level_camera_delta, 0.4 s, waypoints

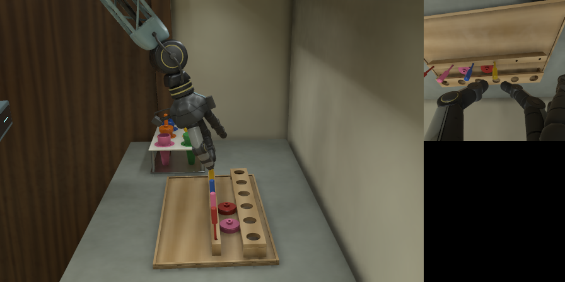R -15 421 1073, 34 94 -4, 12 0 99, 25, tips 0 -25 176, 30 125 157, 0 23 178, -30 125 157. Camera 570, -1 33 94, 100 2 0

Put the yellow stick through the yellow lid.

R499507501498500500495t500504500i500500500m500496500r500500500
